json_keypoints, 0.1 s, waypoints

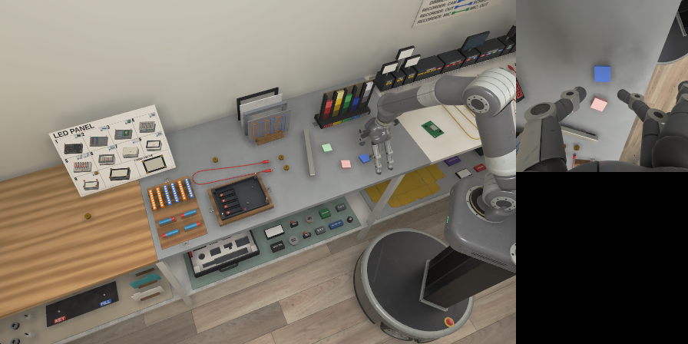R 499 -189 91, 6 2 -100, -73 68 -3, 56, tips 0 -40 176, 30 125 157, 0 38 178, -30 125 156. Base. Camera 571 852 1334, 22 -50 -84, -92 -40 0
{"arm": {"points": [491.8, -190.7, 210.6, 526.9, -214.6, 92.1, 471.7, -163.0, 89.5], "thumb": [0.0, -40.5, 176.0], "index": [30.3, 124.6, 156.7], "middle": [0.0, 38.4, 178.5], "ring": [-30.3, 125.1, 156.4]}, "base": [0.0, 0.0, 0.000]}

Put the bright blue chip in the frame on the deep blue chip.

{"arm": {"points": [497.9, -190.0, 193.7, 525.1, -216.2, 73.6, 472.5, -161.5, 73.8], "thumb": [0.0, -40.4, 176.1], "middle": [0.0, 38.5, 178.4]}, "base": [0.0, 0.0, -0.001]}
